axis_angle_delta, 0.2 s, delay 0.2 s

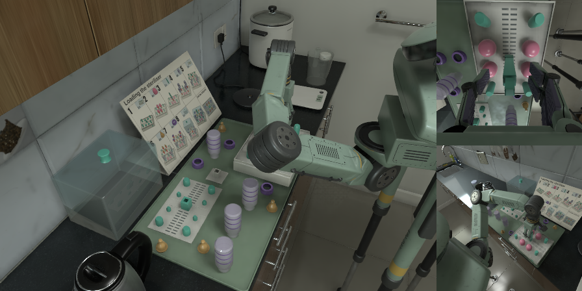R 513 -174 1026, -1 0 -100, -98 20 1, 70. Base. Camera 461 786 1701, 20 -75 -64, -97 -24 -2

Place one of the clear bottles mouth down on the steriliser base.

position: 0.2 0.0 3.0; rotation: -0.31 -0.95 0.03 0.5; gripper: 7.0
base: 0.0 0.0 0.0
